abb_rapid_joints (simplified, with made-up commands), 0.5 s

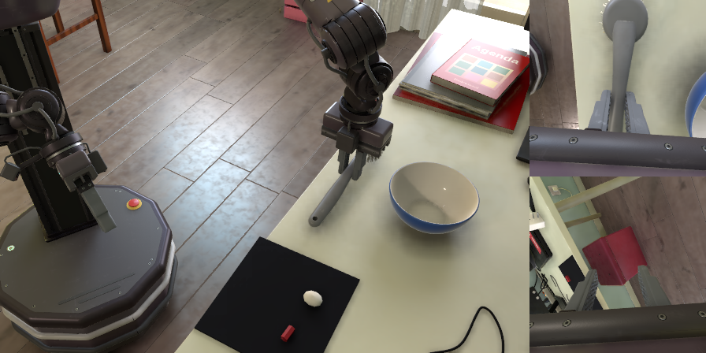R joints 40 24 -78 106 -7 -73 -4, 489 57 819, 68 16 -71, -72 -1 -69, 50. L joints 93 44 -126 47 -66 24 34, 570 489 816, 0 0 -100, 89 47 0, 17. Torso joints 690. Camera 1112 22 1474, -63 34 -70, 47 88 0
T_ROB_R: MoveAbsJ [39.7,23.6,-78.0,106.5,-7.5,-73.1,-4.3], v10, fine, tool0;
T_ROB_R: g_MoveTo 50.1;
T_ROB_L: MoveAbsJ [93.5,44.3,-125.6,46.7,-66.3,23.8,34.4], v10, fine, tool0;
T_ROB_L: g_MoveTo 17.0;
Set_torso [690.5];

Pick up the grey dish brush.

T_ROB_R: MoveAbsJ [70.7,24.7,-113.7,109.1,5.5,-62.2,-19.6], v300, fine, tool0;
T_ROB_L: MoveAbsJ [98.6,40.4,-125.9,56.9,-68.6,22.1,23.3], v200, fine, tool0;
T_ROB_L: g_MoveTo 0.0;
Set_torso [689.3];
